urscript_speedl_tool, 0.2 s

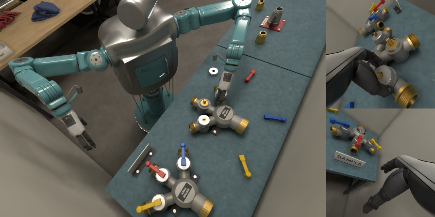R -394 636 262, 0 100 0, 48 0 -88, 96, tips 15 -12 123, 21 106 124, 4 106 125. L 213 786 522, 0 100 0, 31 0 95, 65, tips 15 -7 124, 24 -87 125, 7 -87 125. Base. Camera 878, -11 86 50, 99 12 0

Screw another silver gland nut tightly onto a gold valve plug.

speedl(in_tool([0.000, 0.000, 0.000, 0.00, 0.00, 0.00]), a=5) # right
rq_move(0) # right
set_thumb([0.000, 0.000, 0.000]) # right
set_index([0.000, 0.000, 0.000]) # right
set_middle([0.000, 0.000, 0.000]) # right
speedl(in_tool([-0.002, 0.000, -0.001, 0.00, 0.03, -0.02]), a=5) # left
rq_move(81) # left
set_thumb([0.000, 0.000, 0.000]) # left
set_index([0.000, 0.000, 0.000]) # left
set_middle([0.000, 0.000, 0.000]) # left
set_base([0.000, 0.000, 0.00])
